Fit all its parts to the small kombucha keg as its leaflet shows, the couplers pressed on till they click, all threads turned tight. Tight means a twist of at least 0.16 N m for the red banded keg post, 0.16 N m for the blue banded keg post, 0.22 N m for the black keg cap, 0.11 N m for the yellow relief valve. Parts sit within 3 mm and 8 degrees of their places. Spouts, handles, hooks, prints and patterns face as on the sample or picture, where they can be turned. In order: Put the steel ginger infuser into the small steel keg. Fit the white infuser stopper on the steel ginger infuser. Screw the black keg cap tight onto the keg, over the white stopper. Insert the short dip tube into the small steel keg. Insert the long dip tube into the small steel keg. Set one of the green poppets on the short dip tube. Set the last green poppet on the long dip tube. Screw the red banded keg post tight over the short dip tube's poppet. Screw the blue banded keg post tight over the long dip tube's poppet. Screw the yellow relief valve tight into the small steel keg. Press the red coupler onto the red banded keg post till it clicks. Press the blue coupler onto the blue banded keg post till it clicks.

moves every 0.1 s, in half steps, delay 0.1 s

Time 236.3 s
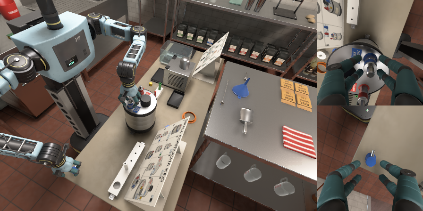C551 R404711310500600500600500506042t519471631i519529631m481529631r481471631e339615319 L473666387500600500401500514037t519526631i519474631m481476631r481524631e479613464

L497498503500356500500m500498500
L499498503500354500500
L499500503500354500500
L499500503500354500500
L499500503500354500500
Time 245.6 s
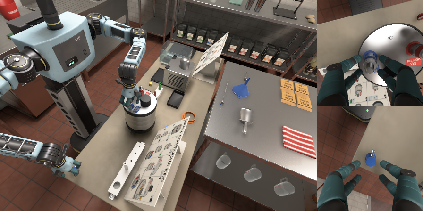C551 R404711310500600500600500506042t519471631i519529631m481529631r481471631e339615319 L474666386500600500553500585037t519527631i519474631m481474631r481525631e478616463

hold
hold
hold
L504498500500502500500t500496500i500505500m500505500r500496500
L510498498500504500500
L510498498500506500500t500496500i500505500
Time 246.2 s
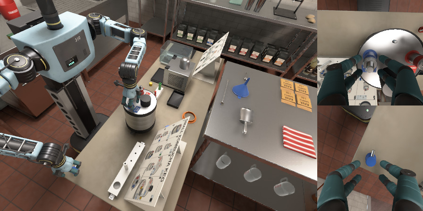C551 R404711310500600500600500506042t519471631i519529631m481529631r481471631e339615319 L475666386500600500541500591036t519526631i519474631m481475631r481525631e478616463

L505500497500510500500t500496500i500505500m500505500r500496500
L502500499500516500500t500496500i500504500r500496500
L499500498500528500500t500496500i500501500
L493500494498564501500t500487495i500522491m500520492r500480492
L489500490498602501500t500474487i500541475m500538476r500463477
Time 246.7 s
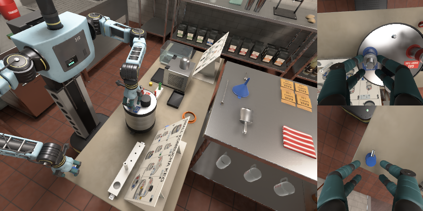C551 R404711310500600500600500506042t519471631i519529631m481529631r481471631e339615319 L476666385500600501550500587026t519521631i519479632m481481631r481519631e478616461

L482500491498632501500t500467481i500549463m500543466r500458467
L479498492499642498500t500472485i500544470m500527479r500473480
L476498496499646498500t500473487i500542473m500525483r500475484
L476498500500646500500t500475488i500540476m500523485r500478486
L475498507500646500500t500476489i500538478m500521487r500479487
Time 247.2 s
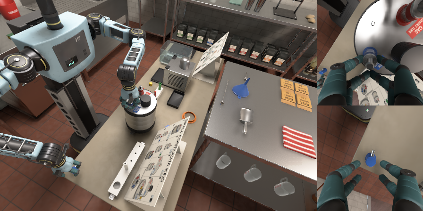C551 R404711310500600500600500506042t519471631i519529631m481529631r481471631e339615319 L473666383500600500599500516021t519518630i519481631m481495625r481505625e477615459

L476498511500646500500t500478490i500537480m500520488r500481488
L479498516500646500500t500479491i500535482m500518489r500482490
L482498519500644500500t500480492i500533483m500517490r500484491
L487498524498644501500t500481493i500532484m500516491r500485492
L492498526498644501500t500482493i500531485m500514492r500486492
